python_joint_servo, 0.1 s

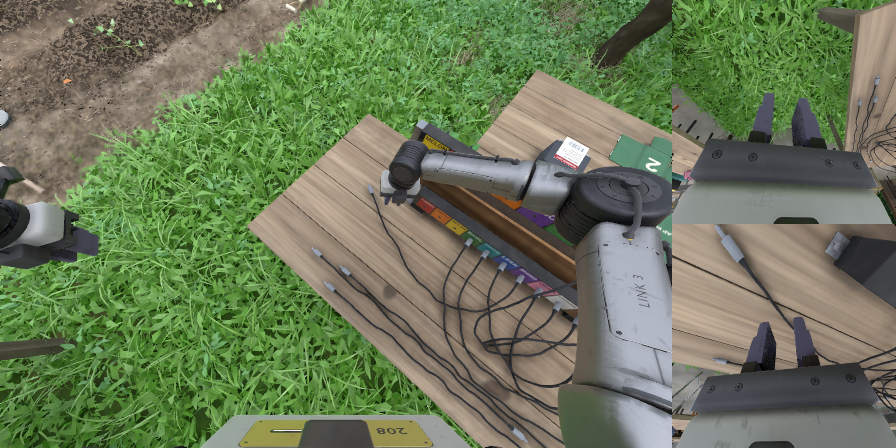R joints 80 32 -107 89 82 -68 64, 544 -168 108, 0 0 -100, -7 -100 0, 25. L joints 106 94 -99 129 93 -96 55, 330 450 333, 0 0 -100, 34 -94 0, 25. Torso joints 417. Base. Head 0 69. Camera 216 0 740, 36 0 -93, 0 -100 0
right.servo_j([1.403, 0.562, -1.876, 1.552, 1.426, -1.182, 1.112])
right.gripper.move(0.025)
left.servo_j([1.850, 1.638, -1.735, 2.243, 1.629, -1.672, 0.958])
left.gripper.move(0.025)
torso.move(0.417)
base.move(0.000, 0.000, 0.000)
head.move(0.001, 1.200)

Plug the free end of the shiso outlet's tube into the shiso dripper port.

right.servo_j([1.372, 0.424, -1.845, 1.316, 1.472, -1.186, 0.847])
left.servo_j([1.850, 1.639, -1.735, 2.243, 1.630, -1.672, 0.957])
head.move(-0.001, 1.199)
